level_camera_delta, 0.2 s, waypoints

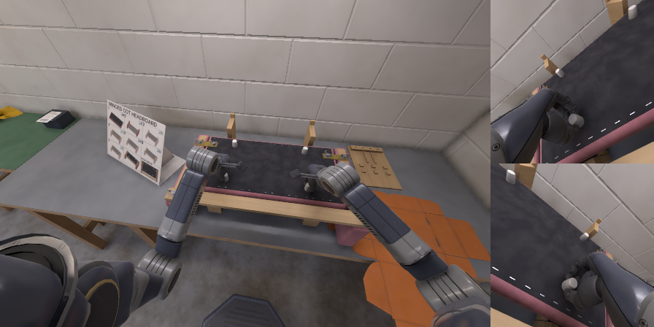R 239 567 394, 0 100 3, 16 -3 99, 13, tips 14 33 123, 25 60 125, 5 61 124, -10 42 56, -22 42 51. L -81 565 442, 0 100 0, -15 0 -99, 10, tips 13 -34 124, 25 -62 126, 4 -57 124, -10 -43 56, -22 -42 51. Base. Camera 738, 0 74 67, 100 0 0

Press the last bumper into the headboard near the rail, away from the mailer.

R501511499497500500487t505534485i496483493m500486493r500500500l501500500 L501498502500500500490t506470486i495519493m501514492r500500500l500500500 B500500500
